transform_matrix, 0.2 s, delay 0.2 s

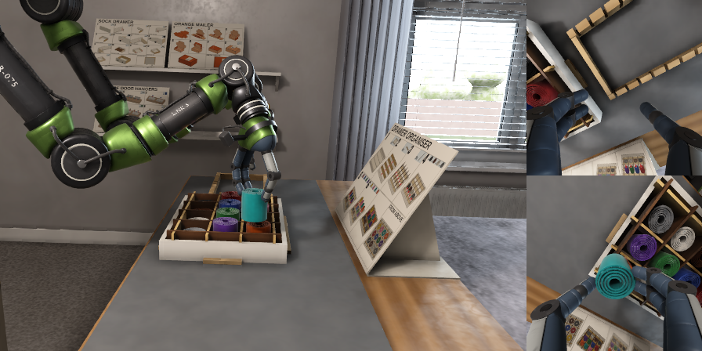R 602 -72 156, 0 -1 -100, -66 76 0, 48, tips 0 -32 145, 12 32 146, -12 33 147. L 608 306 137, 0 0 -100, 58 82 0, 72, tips 0 45 145, 12 -44 147, -12 -44 147. Base. Camera 607 -985 415, 1 97 -24, 100 0 4
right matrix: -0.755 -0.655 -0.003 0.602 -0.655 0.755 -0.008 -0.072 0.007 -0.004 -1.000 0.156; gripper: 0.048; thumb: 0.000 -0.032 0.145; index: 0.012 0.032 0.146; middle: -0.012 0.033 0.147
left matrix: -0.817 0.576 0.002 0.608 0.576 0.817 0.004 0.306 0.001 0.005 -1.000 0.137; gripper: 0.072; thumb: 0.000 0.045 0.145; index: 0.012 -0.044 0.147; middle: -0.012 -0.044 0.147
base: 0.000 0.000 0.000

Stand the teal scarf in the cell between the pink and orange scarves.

right matrix: -0.735 -0.679 -0.003 0.610 -0.679 0.735 0.000 0.019 0.002 0.002 -1.000 0.146; gripper: 0.033; thumb: 0.000 -0.018 0.141; index: 0.012 0.019 0.143; middle: -0.012 0.019 0.144
left matrix: -0.817 0.576 0.002 0.607 0.576 0.817 0.004 0.306 0.001 0.004 -1.000 0.137
